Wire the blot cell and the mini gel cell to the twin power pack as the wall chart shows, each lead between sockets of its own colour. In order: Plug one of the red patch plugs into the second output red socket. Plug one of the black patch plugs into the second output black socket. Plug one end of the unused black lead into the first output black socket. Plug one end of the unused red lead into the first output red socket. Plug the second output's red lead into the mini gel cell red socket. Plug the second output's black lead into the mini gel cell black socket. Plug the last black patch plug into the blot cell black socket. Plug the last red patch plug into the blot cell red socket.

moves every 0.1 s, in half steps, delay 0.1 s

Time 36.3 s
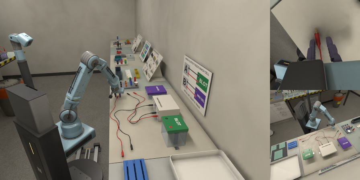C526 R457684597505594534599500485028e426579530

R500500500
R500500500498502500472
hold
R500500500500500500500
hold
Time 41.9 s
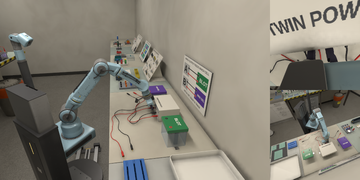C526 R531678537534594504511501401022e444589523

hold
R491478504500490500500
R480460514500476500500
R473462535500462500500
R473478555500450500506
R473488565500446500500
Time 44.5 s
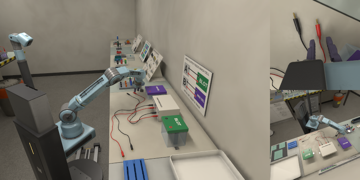C526 R499677608479594527578500563028e460609534

hold
R500500500
hold
hold
R494516515500502500500
R490532526
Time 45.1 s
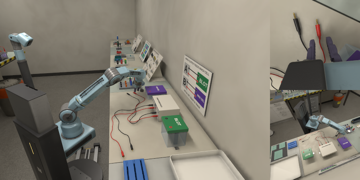C526 R499677608479594527578500563028e460609534

R490538526
R493530513
R494518507
hold
hold
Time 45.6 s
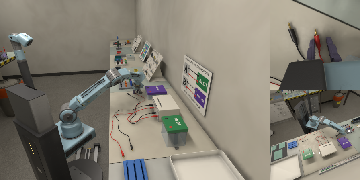C526 R497685613479594527578500562028e461612538

R500500498500500500472
hold
hold
hold
hold
hold
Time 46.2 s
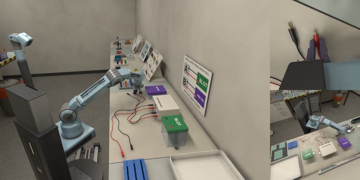C526 R497685613479594527578500562011e461612537

hold
hold
R504480499493498494500
R510460494483496486500
R519452488475494474500
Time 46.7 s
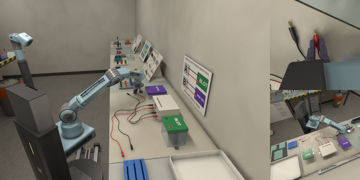C526 R498682612481596523578500563011e461611538

R533456483469490466500
R542458479465490463500
R544462479463490463500
R546462478462488460500
R546464478464488461500
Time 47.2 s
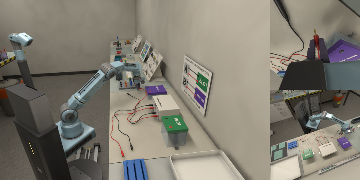C526 R508670607512599492571497570011e450605549

R546464478464490461500
R546466478464490459500
R546468480464488459500e479502528
R546470478466488461500
R548476480466490459500
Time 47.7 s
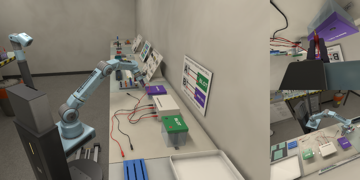C526 R520661601548580465562497578011e443604559

R547480482465490457500
R545488482466488459500
R543496481470488460500
R536502486477492468500
R524508493485494478500
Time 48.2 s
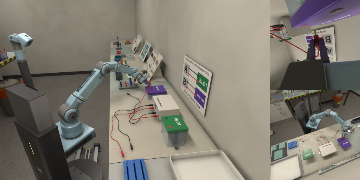C526 R532657596576544452554499584011e439606566

R513506495491496488500
R502500499497498495500
hold
hold
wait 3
R492502482
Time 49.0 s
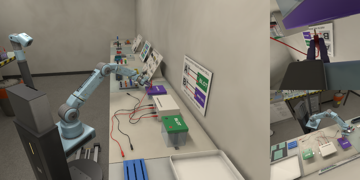C526 R535658595580535451552500585011e439608569

R485504468499500498500
R483504465
R487512476
R493522486e506498493
R499530496
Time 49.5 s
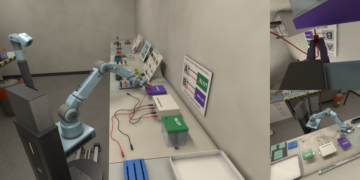C526 R531659589581533451552500586011e437604566

R500534500
R500534500
R500530500
hold
hold
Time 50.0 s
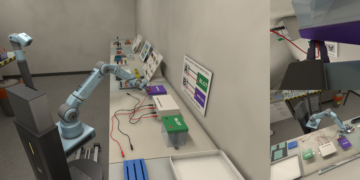C526 R531664588581532451552499585011e438606566

hold
R500512500
R500504500499500506511
R500502500
hold
hold
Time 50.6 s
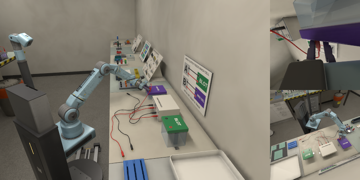C526 R531664588581533451552500585022e438606566

hold
hold
R479494510506502508500
R459492517512506517500
R446496520520510527500
R442508519526512537506
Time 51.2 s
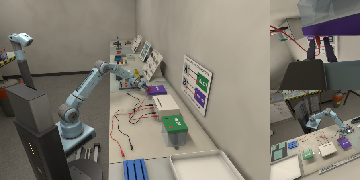C526 R527663590577540451554499584022e437603565

R443510514529512542500
R445514514533512543500
R448518513533514543500e518486457
R447518515535514543500e523490456
R450518513536514541500e521490455
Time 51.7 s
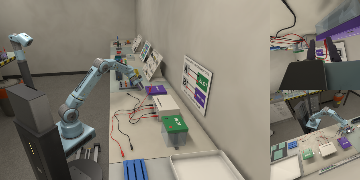C526 R511667595550577461563498578028e438597556

R447518515536514539500e521492455
R449522515537512537500
R449522517539512538500
R449520517540514538500
R453520516539514538500
